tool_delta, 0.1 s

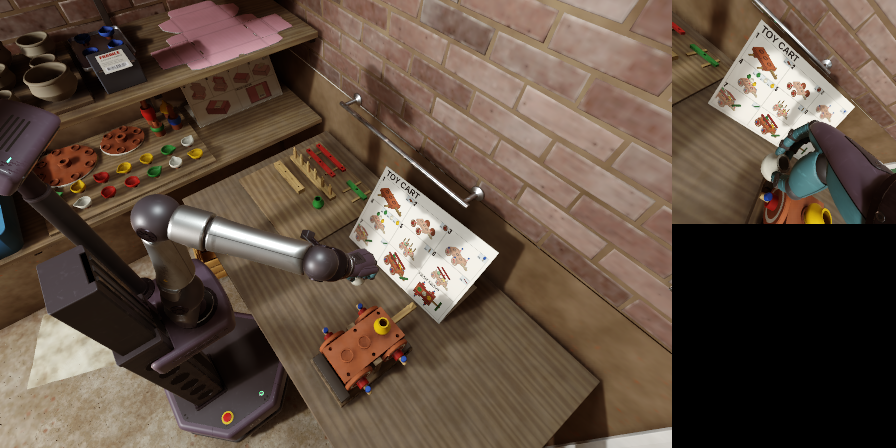R 54 856 450, 4 100 0, 81 -3 59, 21, tips 15 29 124, 24 65 125, 7 66 125, -10 43 56, -22 41 51. Base. Camera 1865, 0 81 59, 100 1 0

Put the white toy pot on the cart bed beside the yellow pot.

R443467491500499500485t501508498i499496499m500494498r500499501l500500500
